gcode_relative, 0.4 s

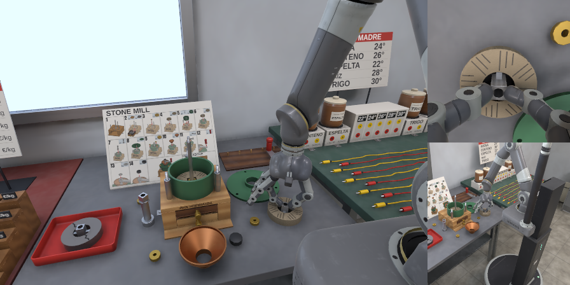R 444 32 46, 0 0 -100, 52 85 0, 13, tips 0 -19 173, 30 102 173, 0 16 175, -30 103 172. Base. Camera -80 323 533, 89 -13 -44, -16 -99 -3

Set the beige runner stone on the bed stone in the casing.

G91 G1 X4.5 Y13.1 Z55.2 A0.0 B0.1 C1.5 S0.0
M100 (ring) 0.0 -4.5 2.3
